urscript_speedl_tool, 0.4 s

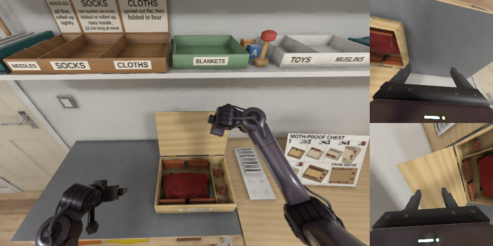R 139 481 521, 1 75 66, -29 64 -72, 53. L -292 612 268, -5 88 47, -99 0 -11, 101. Base. Head 0 42. Camera 1659, 0 67 74, 100 0 0

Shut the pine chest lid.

speedl(in_tool([-0.014, -0.038, 0.025, 0.05, -0.04, -0.31]), a=5) # right
rq_move(122) # right
speedl(in_tool([0.015, 0.043, -0.003, -0.01, 0.02, -0.02]), a=5) # left
rq_move(8) # left
set_base([0.000, 0.000, 0.000])
set_head([0.00, 0.00])
